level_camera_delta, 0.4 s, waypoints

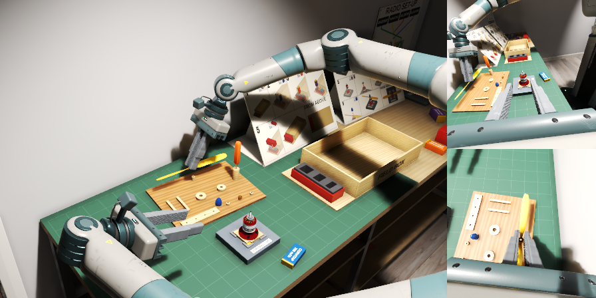R -64 757 1044, -37 89 -27, -57 1 82, 12. L -46 651 680, 70 37 61, 66 0 -75, 45. Base. Camera 835, 3 56 83, 100 -5 0

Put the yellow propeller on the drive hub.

R499452416500496500496 L500500499 B500500500
